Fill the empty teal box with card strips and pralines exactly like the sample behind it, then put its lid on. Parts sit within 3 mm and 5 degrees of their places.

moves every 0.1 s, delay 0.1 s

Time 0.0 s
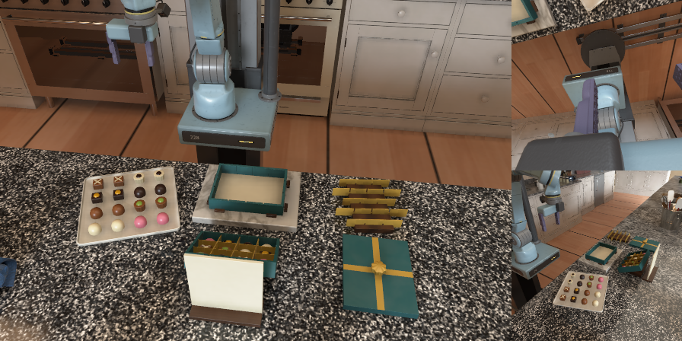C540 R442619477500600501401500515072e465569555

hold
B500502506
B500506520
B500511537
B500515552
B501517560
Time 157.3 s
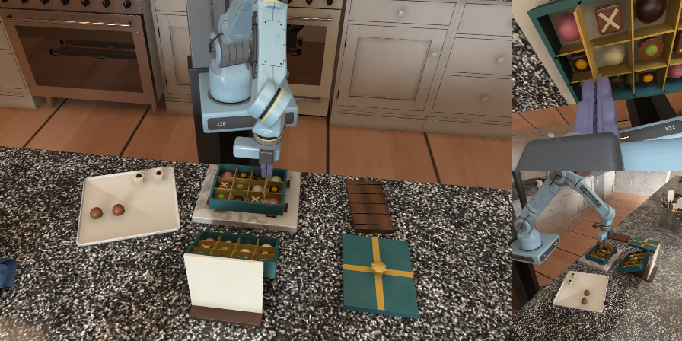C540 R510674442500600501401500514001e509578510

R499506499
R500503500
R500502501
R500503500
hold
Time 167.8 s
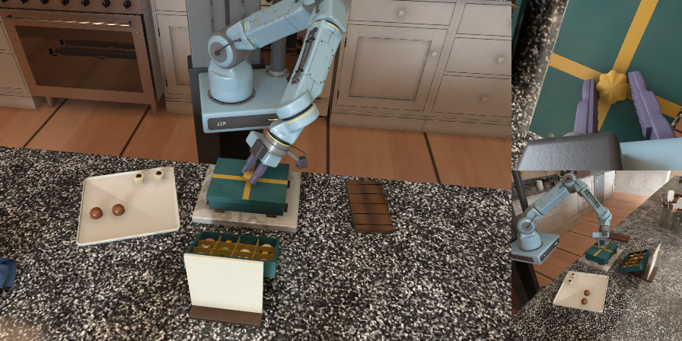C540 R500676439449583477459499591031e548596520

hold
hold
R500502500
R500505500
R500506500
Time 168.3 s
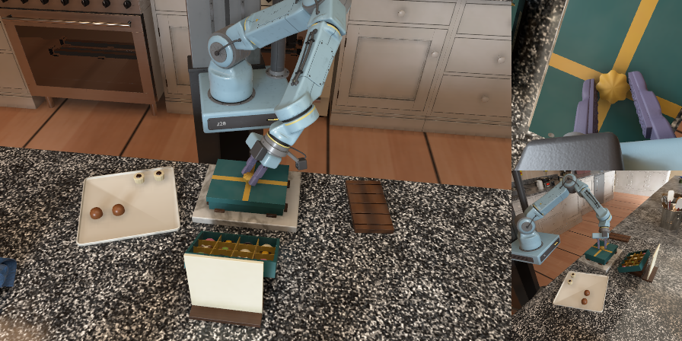C540 R500677439449583477459499591031e549597519

R500506500
R500505500
hold
hold
R500502500501500500511
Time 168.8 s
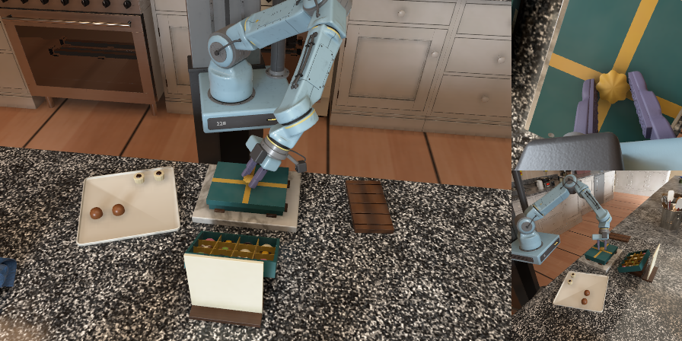C540 R500679439449583477459500591031e549597519

R500501500
R500500500
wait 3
R501499499
R501497499
R503492500
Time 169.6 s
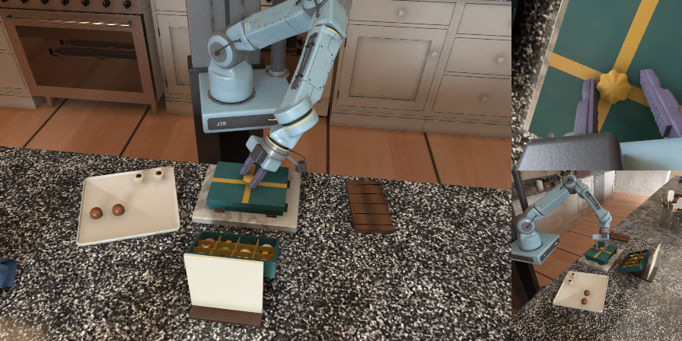C540 R500679439449583478459499591042e549597519

R506486503
R509476509
R509466514
R507462519
R503464522
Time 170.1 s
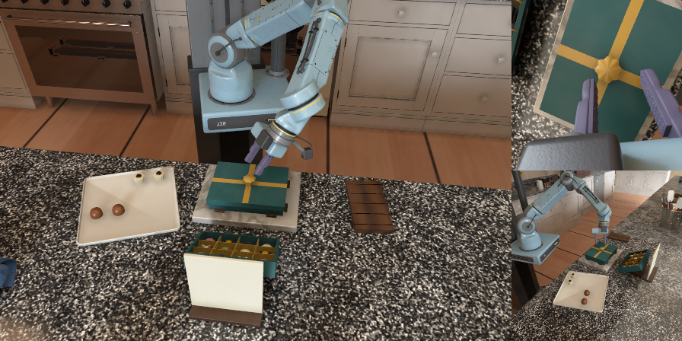C540 R504669443449583478458499591042e549591525

R501473518
R500484510500500500500
R500493504
hold
hold
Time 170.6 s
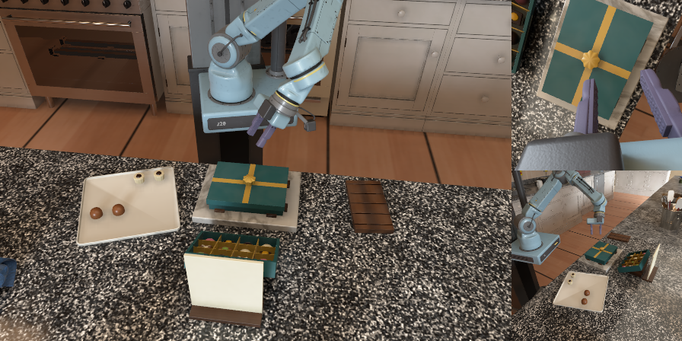C540 R505656450449583478458499591042e547583535

hold
hold
hold
hold
hold
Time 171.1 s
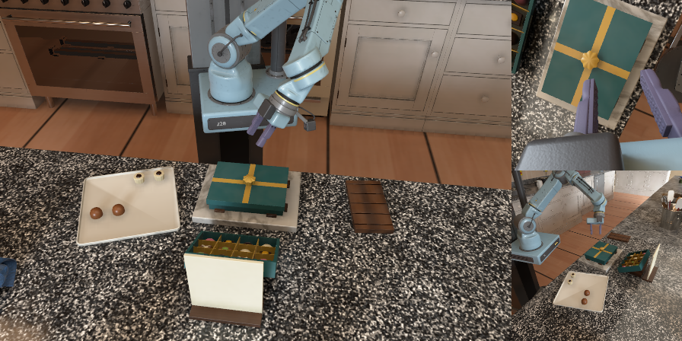C540 R505656450449583478458499591042e548583535

hold
hold
hold
hold
hold
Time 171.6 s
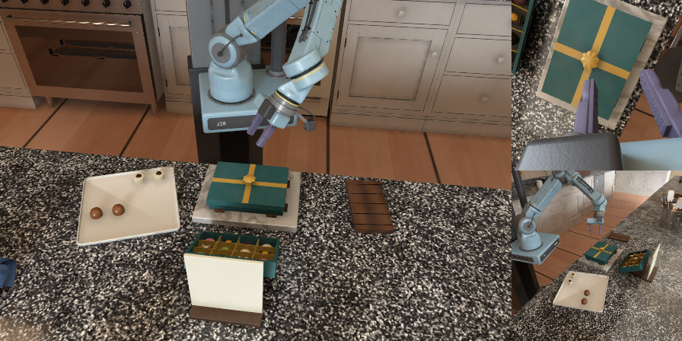C540 R505656450449583478458499591042e548583535

done
